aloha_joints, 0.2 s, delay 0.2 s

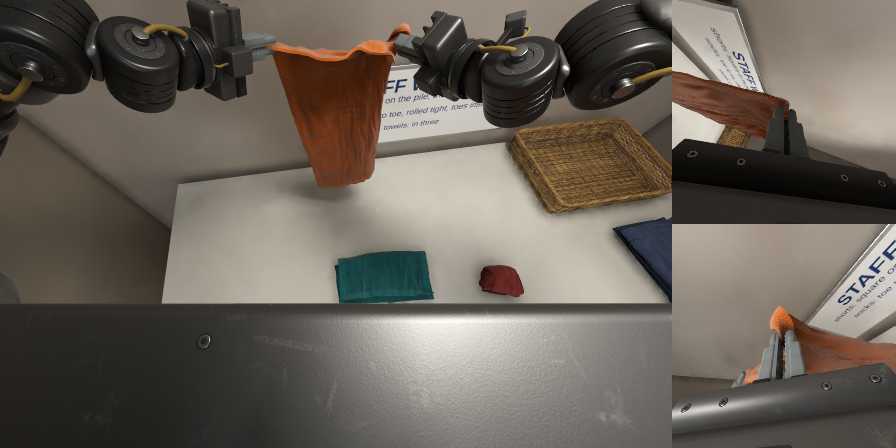R joints 126 36 -139 134 8 -52 172, 575 -114 569, 84 49 -24, 12 -59 -80, 6. L joints 78 44 -60 132 -55 -43 29, 576 114 572, 79 -54 -29, 24 -17 96, 3. Torso joints 943. Base. Head 0 63. Camera 114 -1 819, 45 0 -89, 0 -100 0
[1.365, 0.763, -1.043, 2.302, -0.958, -0.757, 0.506, 0.03, 2.195, 0.625, -2.419, 2.334, 0.135, -0.912, 2.996, 0.05, 0.943, 0.000, 0.000, 0.000, 0.000, 1.099]

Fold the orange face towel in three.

[1.367, 0.762, -1.043, 2.303, -0.961, -0.756, 0.508, 0.00, 2.272, 0.484, -2.571, 2.360, 0.238, -1.075, 3.038, 0.03, 0.942, 0.000, 0.000, 0.000, -0.002, 1.098]
